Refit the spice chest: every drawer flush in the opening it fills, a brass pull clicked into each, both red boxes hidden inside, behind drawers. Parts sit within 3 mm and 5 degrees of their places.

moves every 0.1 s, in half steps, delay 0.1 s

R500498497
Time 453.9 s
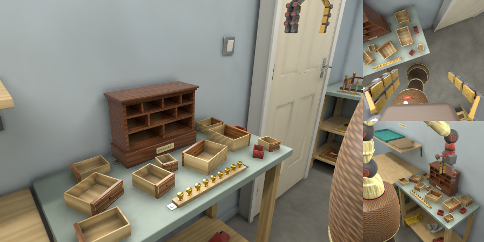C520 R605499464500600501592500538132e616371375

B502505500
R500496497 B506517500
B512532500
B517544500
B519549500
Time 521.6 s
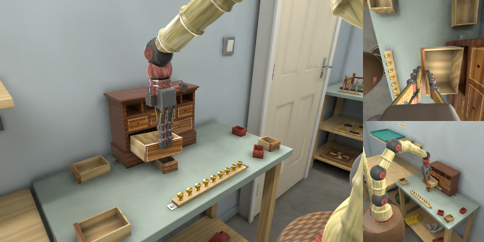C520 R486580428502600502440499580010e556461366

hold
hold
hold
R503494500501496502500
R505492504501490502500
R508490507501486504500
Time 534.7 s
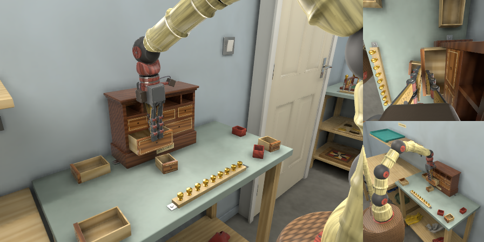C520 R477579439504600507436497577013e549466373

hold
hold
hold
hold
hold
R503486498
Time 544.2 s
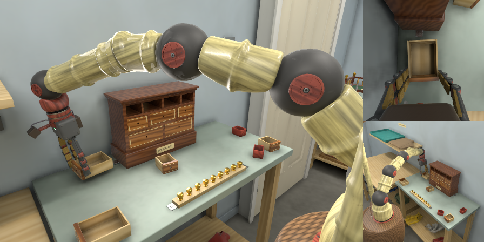C520 R419598419511599513572501431078e505506372

R596442458500458497500
R603444461500456497500
R611444465499456498500
R617442470499452498500
R622440479499450498500
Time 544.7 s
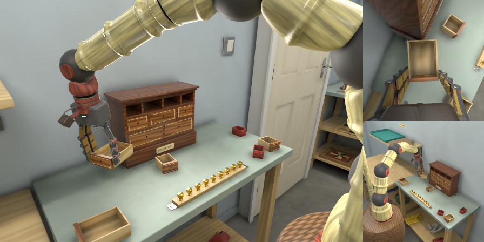C520 R441586410506598517591501459078e529478362

R626440488498446497500
R625438504498444497500
R621436522500440497500
R613434541500438497500
R604436562500436497500
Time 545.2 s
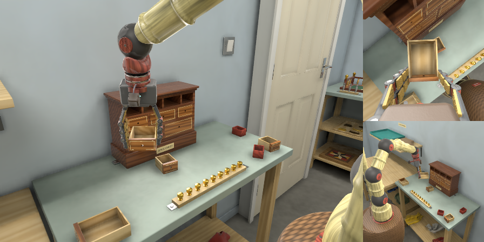C520 R474570410496598518599502512078e560461353

R588440581499434498500
R567446600499434498500
R543456595500446497500
R521472572502468499500
R507484540503484500500
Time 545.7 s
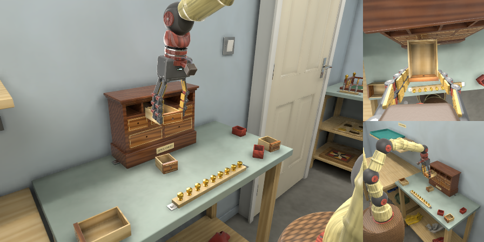C520 R492557431489599513580501561078e573456354

R503490518
R502492506502498499500e490496510
hold
hold
hold
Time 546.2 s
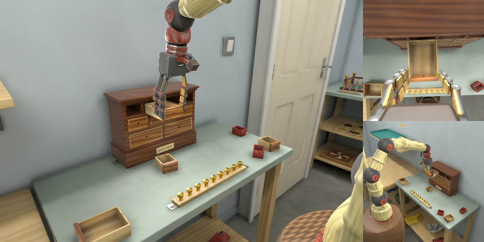C520 R492556435489599513577500564078e572455356

hold
hold
R503494500
R499494506503500500500
R496494508
R496496508
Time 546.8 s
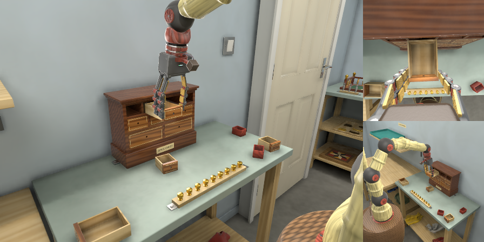C520 R491556436489598514577500564078e572456357

R496496508
R496496508
R496496505
R496496505
R496496505
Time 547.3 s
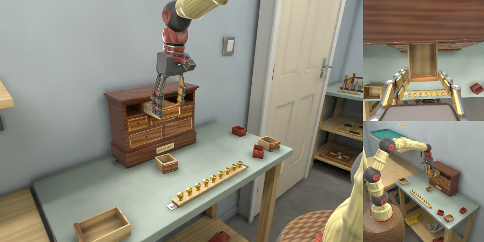C520 R489556438489598514577499564078e570456358

hold
hold
hold
hold
R493496510
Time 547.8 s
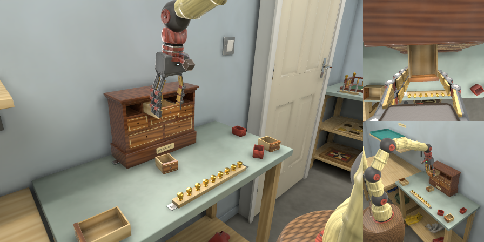C520 R489556439489598514577499564078e569456359

R482496523
R472496536
R470498540
R475498536
R480496530500500500510
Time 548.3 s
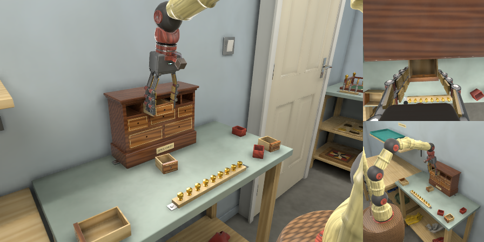C520 R483556446489598514577499564078e564459364

R489494516501500502509
hold
R504496499
R503496498502500499500
R502498499
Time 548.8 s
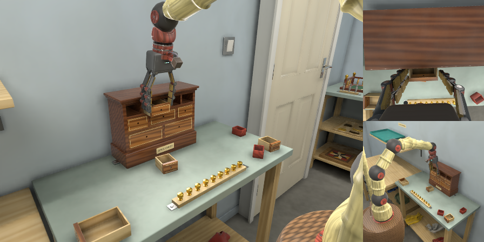C520 R480556449489598514577500564087e561460368

R502498499500500500500
hold
R504496499
hold
hold
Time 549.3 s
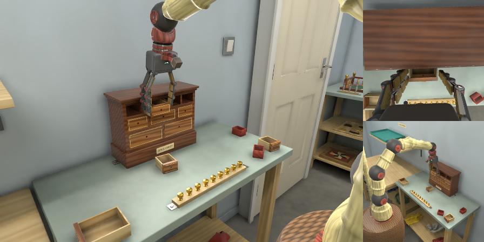C520 R480556449489598514577499564087e561460368

hold
R517502480515500514500
R531508462529500526500
R545506446538500534500
R546504455537500532500
R545508486523500520500
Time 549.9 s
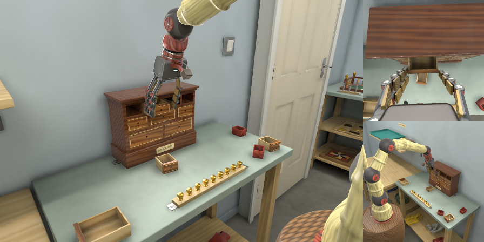C520 R485557444476592530577500564087e574456354

R540508517
R520504533
R499500528500500500500
R484494525
R477494530
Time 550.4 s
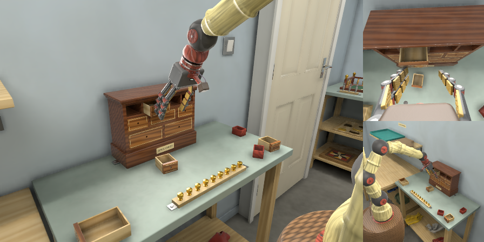C520 R491559446467586538577501564087e580456349

R474494535
R475496536
R480496527
R489496516
R495496506
